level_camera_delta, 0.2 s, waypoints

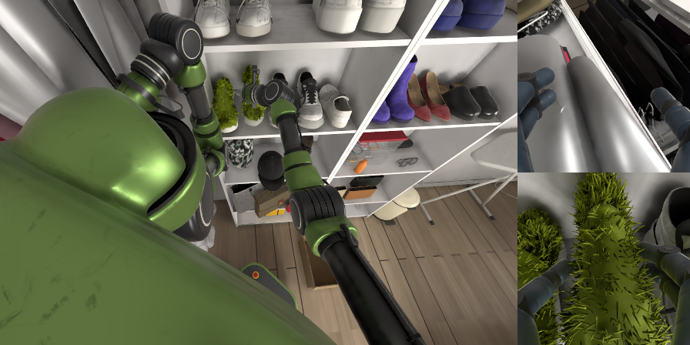R -26 450 680, -7 48 87, 100 0 8, 65, tips 0 -38 144, 12 40 146, -12 47 147. L -283 310 278, -51 80 -32, -17 -46 -87, 95, tips 0 57 146, 12 -55 147, -12 -55 147. Camera 1808, 0 84 54, 100 0 0

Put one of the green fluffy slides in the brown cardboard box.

R499463466506499498483t500524494i500479496m500480498 L500500500500500500501t500501500i500500500m500500500
